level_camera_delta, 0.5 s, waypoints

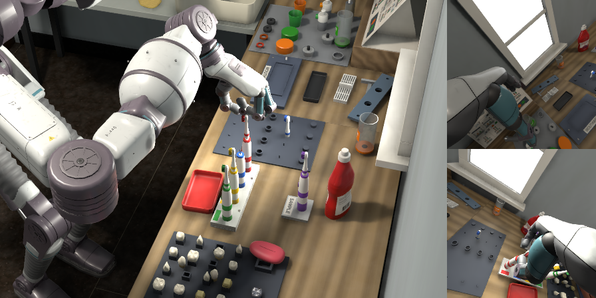R 31 1104 1286, 0 100 0, 91 0 -41, 11, tips 24 36 133, 26 81 136, 9 54 92. L 239 951 1745, 0 100 0, -83 0 55, 119, tips 21 13 152, 30 -130 154, 6 -130 154. Camera 1269, -1 68 73, 100 2 0

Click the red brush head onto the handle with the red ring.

R489505508500500501501t500499500i500500500m500500500 L500500500
